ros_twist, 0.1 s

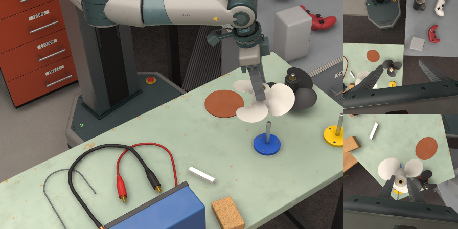R 806 -96 987, 16 15 -98, -65 76 1, 44. L 646 191 1133, 0 0 -100, 0 100 0, 128. Camera 1471 -934 1986, -55 44 -71, 67 74 -6

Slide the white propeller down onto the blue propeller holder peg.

right_twist: {linear: {x: 0.083, y: -0.020, z: -0.031}, angular: {x: 0.00, y: 0.00, z: 0.00}}
right_gripper: {position: 0.034}
left_twist: {linear: {x: 0.000, y: 0.000, z: 0.000}, angular: {x: 0.00, y: 0.00, z: 0.00}}
left_gripper: {position: 0.128}
